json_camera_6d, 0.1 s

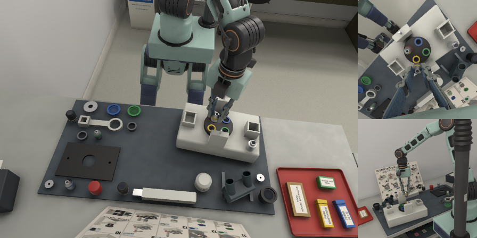R 118 -17 715, -6 57 82, 83 49 -28, 23. Base. Camera 767, 5 -56 -83
{"arm": {"position": [0.118, -0.017, 0.715], "rotation": [0.560, -0.661, 0.499, 0.826, 0.490, -0.278], "gripper": 0.023}, "base": [0.000, 0.000, 0.000]}

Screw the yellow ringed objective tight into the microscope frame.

{"arm": {"position": [0.116, -0.005, 0.744], "rotation": [0.448, -0.724, 0.524, 0.892, 0.401, -0.209], "gripper": 0.019}, "base": [0.000, 0.000, 0.000]}
